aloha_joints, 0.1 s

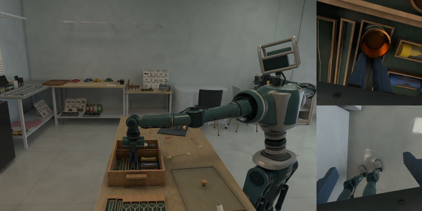R joints 100 89 -82 120 -82 92 -136, 372 -376 1164, 21 11 -97, -19 -97 -15, 110. L joints 61 80 -67 36 -88 82 -75, 315 757 1003, 1 0 -100, -50 -87 -1, 13. Torso joints 501. Base. Camera -632 1269 1577, 79 -55 -25, -57 -82 2
[1.069, 1.395, -1.173, 0.624, -1.533, 1.436, -1.315, 0.12, 1.746, 1.551, -1.433, 2.100, -1.426, 1.600, -2.371, 1.00, 0.501, 0.000, 0.000, 0.000]

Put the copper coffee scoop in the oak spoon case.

[1.054, 1.384, -1.175, 0.605, -1.521, 1.420, -1.326, 0.00, 1.746, 1.552, -1.433, 2.100, -1.426, 1.599, -2.371, 1.00, 0.501, 0.000, 0.000, 0.000]
